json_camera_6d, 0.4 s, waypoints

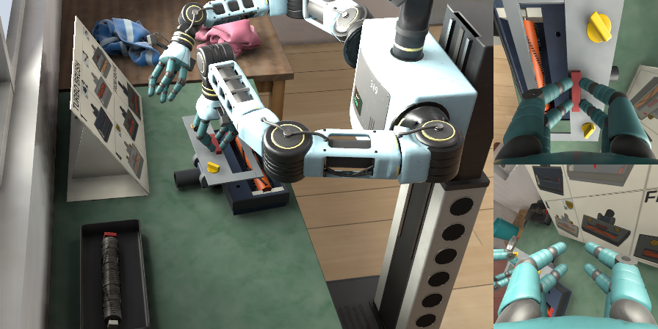R -215 -179 1739, -33 91 -23, -56 1 83, 25, tips 19 -21 131, 19 21 131, -19 21 131, -19 -21 131. L -74 -55 1617, -3 77 64, -96 16 -23, 7, tips 19 12 130, 19 -11 131, -19 -11 131, -19 12 130. Base. Camera 1905, 4 -77 -63
{"right": {"position": [-0.215, -0.179, 1.739], "rotation": [-0.761, -0.405, -0.507, -0.558, 0.009, 0.830], "gripper": 0.025, "thumb": [0.019, -0.021, 0.131], "index": [0.019, 0.021, 0.131], "middle": [-0.019, 0.021, 0.131], "ring": [-0.019, -0.021, 0.131]}, "left": {"position": [-0.074, -0.055, 1.617], "rotation": [0.278, 0.618, -0.735, -0.960, 0.157, -0.232], "gripper": 0.007, "thumb": [0.019, 0.012, 0.130], "index": [0.019, -0.011, 0.131], "middle": [-0.019, -0.011, 0.131], "ring": [-0.019, 0.012, 0.130]}, "base": [0.000, 0.000, 0.000]}

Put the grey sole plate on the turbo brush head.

{"right": {"position": [-0.214, -0.179, 1.739], "rotation": [-0.768, -0.401, -0.499, -0.547, 0.007, 0.837], "gripper": 0.025, "thumb": [0.019, -0.020, 0.131], "index": [0.019, 0.021, 0.131], "middle": [-0.019, 0.021, 0.131], "ring": [-0.019, -0.021, 0.131]}, "left": {"position": [-0.043, -0.053, 1.632], "rotation": [0.278, 0.618, -0.736, -0.960, 0.147, -0.239], "gripper": 0.000, "thumb": [0.019, -0.015, 0.114], "index": [0.019, 0.028, 0.102], "middle": [-0.019, 0.027, 0.103], "ring": [-0.019, -0.026, 0.102]}, "base": [0.000, 0.000, 0.000]}
